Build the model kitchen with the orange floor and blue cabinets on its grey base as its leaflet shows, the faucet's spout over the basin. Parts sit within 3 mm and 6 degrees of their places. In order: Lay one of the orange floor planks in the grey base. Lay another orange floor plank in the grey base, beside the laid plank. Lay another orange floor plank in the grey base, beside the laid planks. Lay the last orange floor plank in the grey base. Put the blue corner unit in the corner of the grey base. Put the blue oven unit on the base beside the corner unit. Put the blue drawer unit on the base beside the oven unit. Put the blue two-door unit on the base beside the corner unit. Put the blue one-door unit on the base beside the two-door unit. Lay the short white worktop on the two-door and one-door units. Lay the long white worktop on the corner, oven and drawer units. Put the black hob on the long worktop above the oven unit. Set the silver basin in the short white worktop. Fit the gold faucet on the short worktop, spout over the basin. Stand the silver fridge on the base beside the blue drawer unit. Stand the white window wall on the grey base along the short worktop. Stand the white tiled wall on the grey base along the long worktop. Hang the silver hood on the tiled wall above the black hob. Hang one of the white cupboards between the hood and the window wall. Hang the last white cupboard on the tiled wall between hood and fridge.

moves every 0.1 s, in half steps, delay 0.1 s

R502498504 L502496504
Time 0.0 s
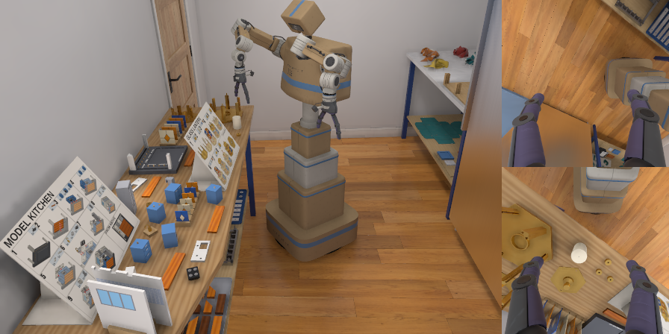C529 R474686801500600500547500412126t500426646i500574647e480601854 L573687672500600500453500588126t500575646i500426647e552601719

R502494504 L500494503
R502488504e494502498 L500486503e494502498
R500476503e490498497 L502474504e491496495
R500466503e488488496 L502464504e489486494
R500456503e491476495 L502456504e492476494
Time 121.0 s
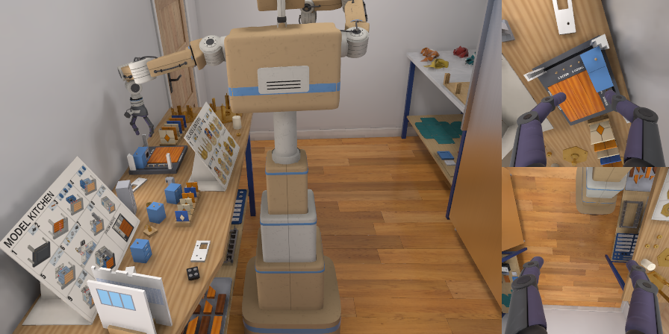C529 R561633744500600499400500507126t500426646i500574647e605555714 L356686696500600500410500544060t500539646i500462646e383599652

B455492532
B448490537
B441489542
B435488546
B432487549
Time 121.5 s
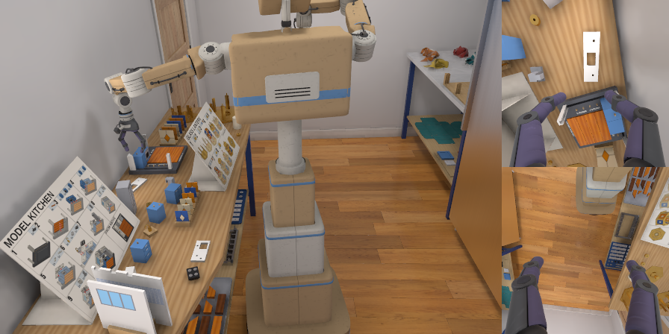C529 R553632725500600500400500497126t500426646i500574647e600555698 L355686656500600500406500534060t500539646i500462646e387599610

B430486551
B429486551
B429486550
B433487548
B436487546
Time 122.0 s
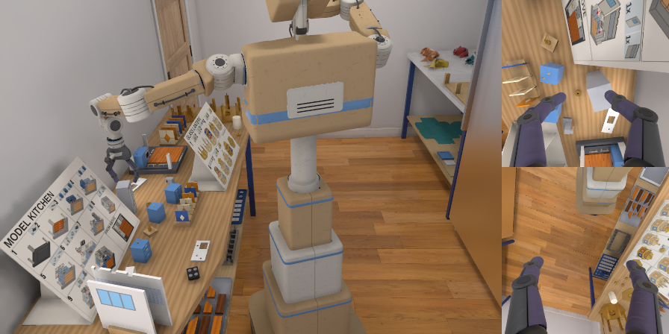C529 R545632690500600500403500477126t500426646i500574647e596555675 L364686583500600501401500515060t500539646i500462646e402599551

B442489541
B448490537
B455492532
B465494525
B473495519
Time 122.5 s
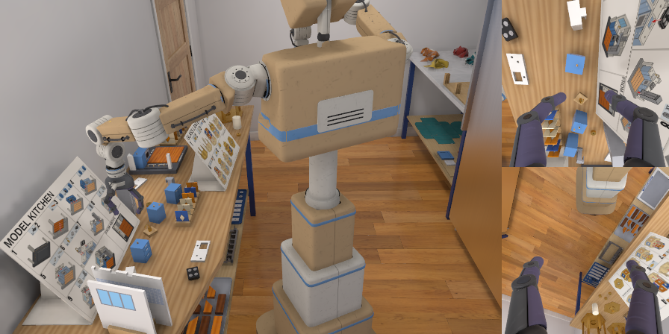C529 R543632663500600500407500464126t500426646i500574647e595555656 L380686531500600501400500501060t500539646i500462646e421599505

B483497512
hold
hold
hold
hold
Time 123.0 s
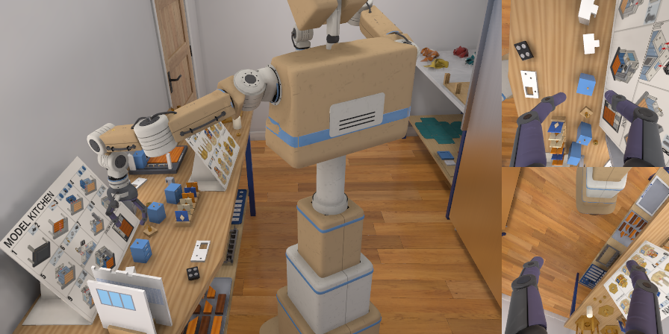C529 R543632656500600500408500460126t500426646i500574647e595555651 L385686518500600501400500497060t500539646i500462646e428599493

hold
hold
hold
hold
hold
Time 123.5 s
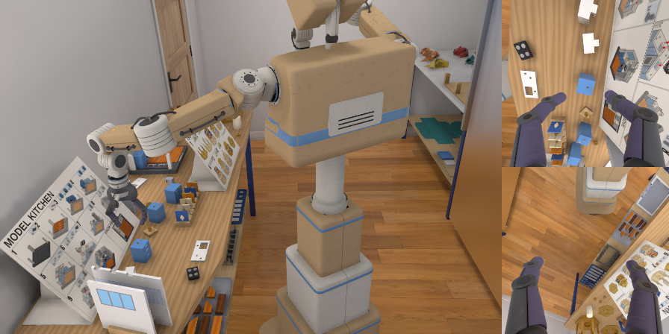C529 R543632656500600500408500460126t500426646i500574647e596555651 L385686518500600500400500497060t500539646i500462646e428599493

hold
L504500498500502500500
L508522499500512500500
L511546506500520500500
L509560515500526500500
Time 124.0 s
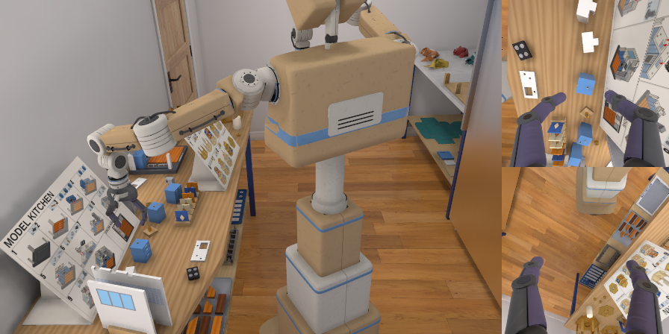C529 R543632657500600500408500460126t500426646i500574647e596555651 L385688519500600500400500500060t500539646i500462646e427599494

L505558519502528501500
L502554520502528501500e487514536
L499550520502522501500e492536535
L498544522500512503500
L503532515
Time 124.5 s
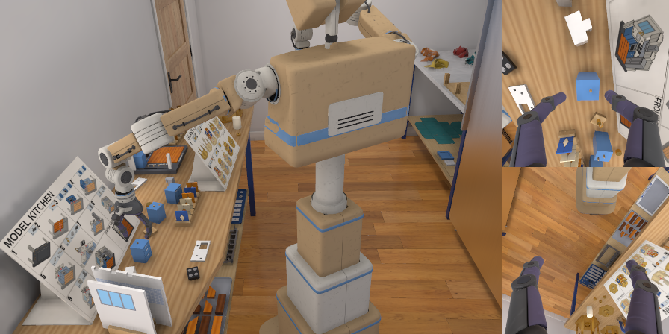C529 R543632657500600500408500460126t500426646i500574647e596555651 L385704524500600500403500523060t500539646i500462646e424602502

L504512508
L504500501500500500500
hold
hold
hold
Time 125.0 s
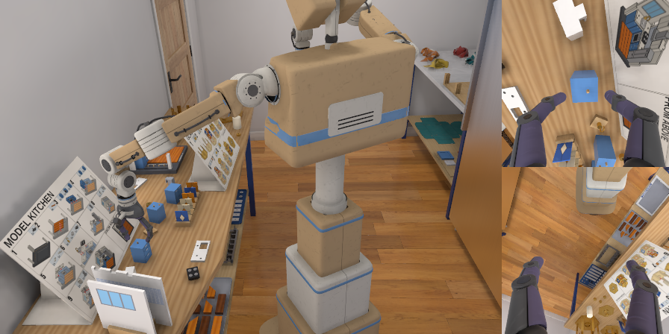C529 R543632657500600500408500460126t500426646i500574647e596555651 L384709527500600500403500525060t500539646i500462646e424608505

hold
hold
hold
hold
L507494495
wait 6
L506516499
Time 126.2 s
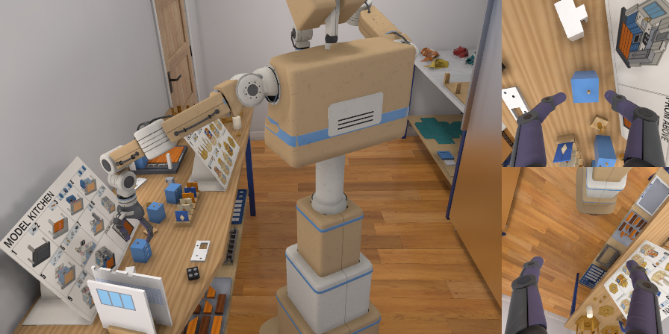C529 R543632657500600500408500460126t500426646i500574647e596555651 L385709526500600500403500525060t500539646i500462646e424607505

L504536501
L504538501
L506526499
L506512499
hold
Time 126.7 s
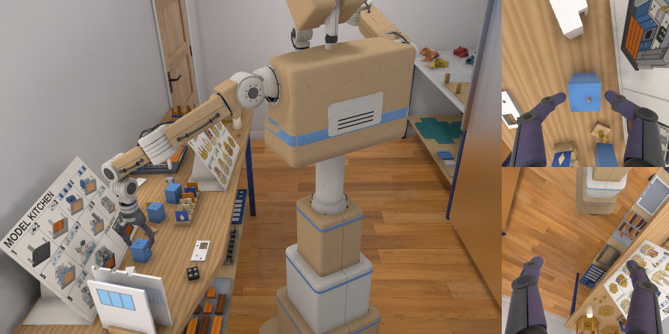C529 R543632657500600500408500460126t500426646i500574647e596555651 L385716527501600500403500525060t500539646i500462646e425614509

L504496498
Lt500494500i500506500
Lt500488500i500512500
Lt500488500i500512500
Lt500497500i500504500
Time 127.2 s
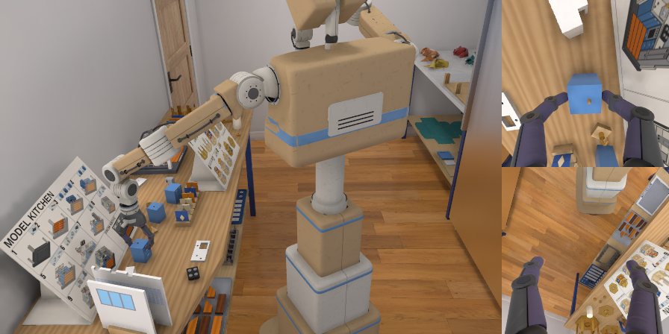C529 R543632657500600500408500460126t500426646i500574647e596555651 L385717527500600500403500525046t500531646i500469646e425615509

Lt500492498i500513497
Lt500483494i500526492
Lt500478492i500532488
hold
Lt500478493i500533488
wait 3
L504482498
L506470499
L511456506500492500500
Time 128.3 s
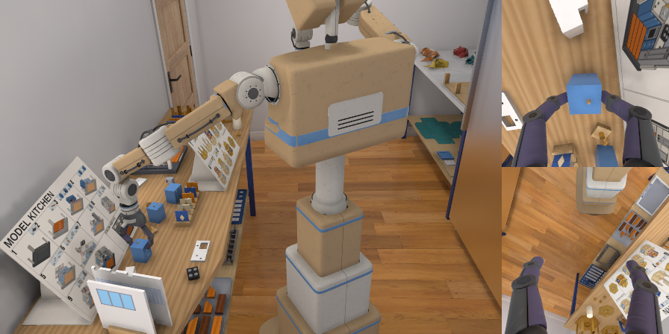C529 R543632657500600500408500460126t500426646i500574647e596555651 L385716527500600500403500525042t500528646i500470646e425614509

L517444517500482500500
L522428533502466501500
L526416547502452501500
L527416553500448500500
L523420554500452500500
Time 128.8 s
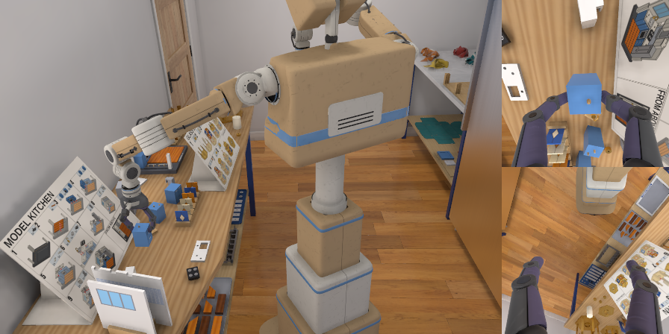C529 R543632657500600500408500460126t500426646i500574647e596555651 L388702533499600500400499503042t500528646i500470646e423602503

L517440542501466498500
L510458529501480498500
L507478511e492484514
hold
hold
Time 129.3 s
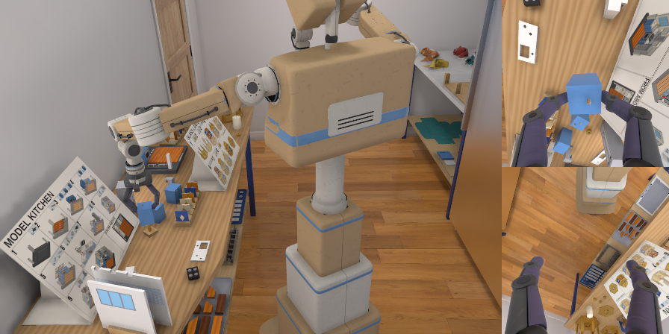C529 R543632657500600500408500460126t500426646i500574647e595555651 L390689544499600500403499477042t500528646i500470646e421597506

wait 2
L505494497
hold
B504500498
B508501495
B512502492
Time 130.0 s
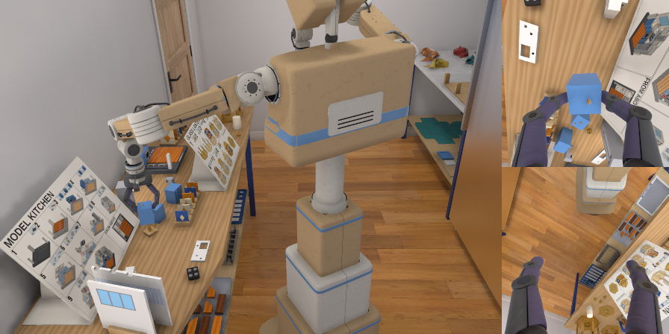C529 R543632657500600500408500460126t500426646i500574647e596555651 L390689544499600500403499477042t500528646i500470646e421596507

B516502489
B521502487
B524502485
B528503483
B531503480
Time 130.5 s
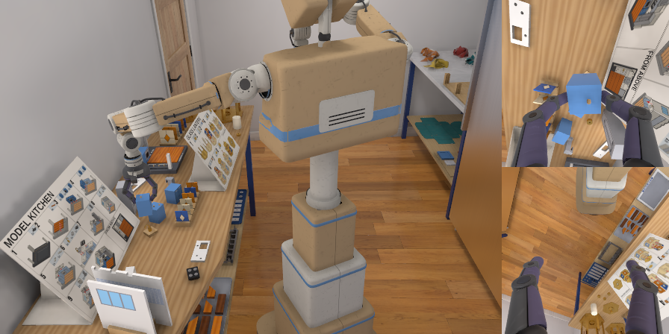C529 R543632666500600500407500464126t500426646i500574647e595555658 L385689559499600500402499481042t500528646i500470646e414596520

B535503478
B537504476
B540504474
B542504473
B545504472
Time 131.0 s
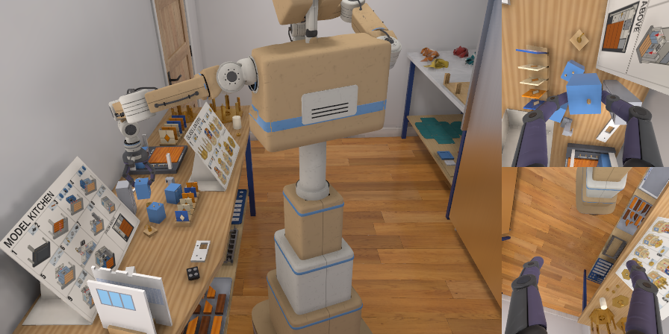C529 R543632682500600500404500472126t500426646i500574647e594555670 L378689589499600500401499489042t500528646i500470646e403596548

B547504471
B547504470
B548505469
B549505469
B549504469
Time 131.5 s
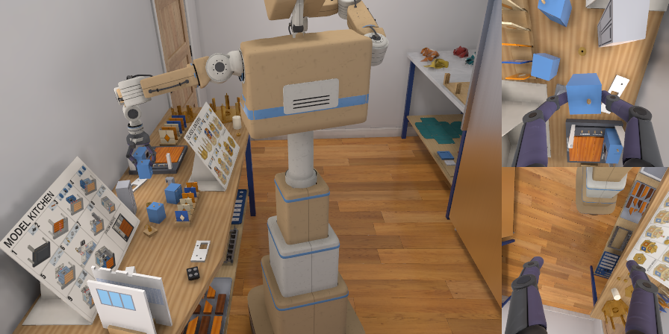C529 R545632702500600500402500481126t500426646i500574647e595555687 L372689625499600500400499498042t500528646i500470646e392596585

B548504470
B548505470
B546504470
B544504472
B542504473
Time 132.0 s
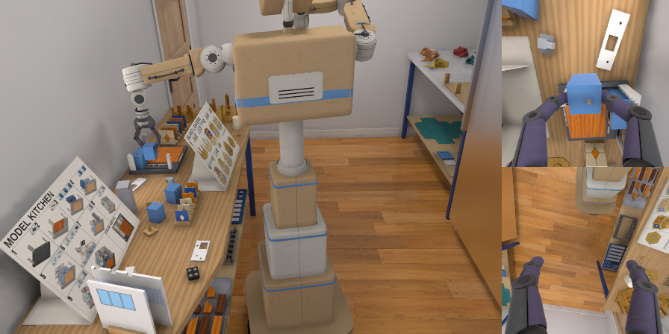C529 R551632727500600500400500493126t500426646i500574647e598555704 L369689671500600500401500511042t500528646i500470646e385596625

B540504475
B538504476
B535503478
B532503480
B529503482
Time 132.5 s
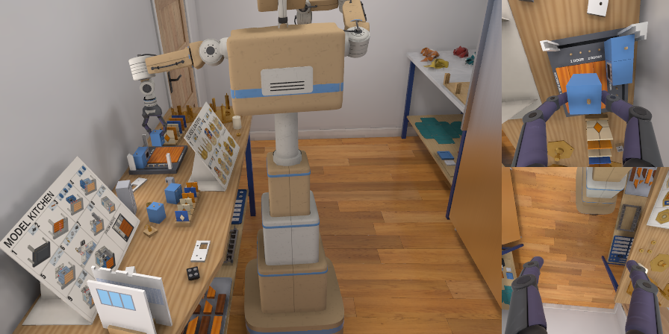C529 R556632745500600500400500502126t500426646i500574647e602555717 L371689706500600500402500520042t500528646i500470646e383596658

Li500534487 B524503484
B520502486
B517502489
B513501492
B509501495
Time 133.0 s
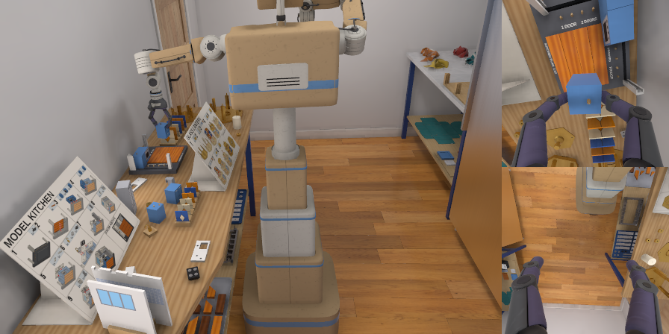C529 R561632755500600500400500507126t500426646i500574647e605555725 L373689727500600500403499525042t500528646i500470646e383596678

hold
hold
hold
hold
hold
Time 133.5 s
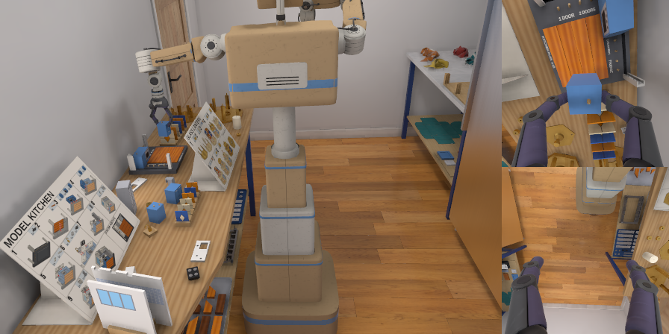C529 R562632757500600500400500508126t500426646i500574647e605555727 L374689730500600500403499526042t500528646i500470646e383596682

hold
hold
hold
hold
L481500485500496500500
